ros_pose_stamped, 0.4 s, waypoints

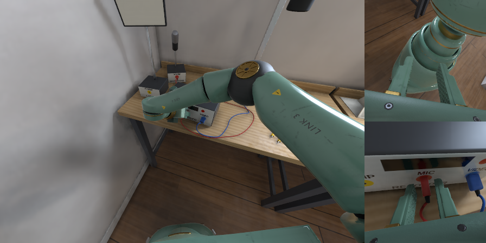R 581 -58 57, 49 -57 -66, -48 -81 34, 28. L 77 324 31, 7 -81 -59, -97 -19 14, 36. Base. Head -5 48. Camera 158 -7 479, 67 -6 -74, -9 -100 0
right_pose: {position: {x: 0.5814, y: -0.0585, z: 0.0574}, orientation: {x: 0.895, y: -0.178, z: 0.322, w: 0.253}}
right_gripper: {position: 0.0280}
left_pose: {position: {x: 0.0771, y: 0.3236, z: 0.0310}, orientation: {x: 0.707, y: -0.542, z: 0.308, w: 0.334}}
left_gripper: {position: 0.0358}
base: {forward: 0.0000, left: 0.0000, turn_left: 0.000}
head: {pan: -0.091, tilt: 0.839}

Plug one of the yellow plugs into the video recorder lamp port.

right_pose: {position: {x: 0.5415, y: -0.0095, z: 0.1018}, orientation: {x: 0.898, y: -0.203, z: 0.317, w: 0.227}}
left_pose: {position: {x: 0.0768, y: 0.3236, z: 0.0310}, orientation: {x: 0.707, y: -0.542, z: 0.308, w: 0.334}}
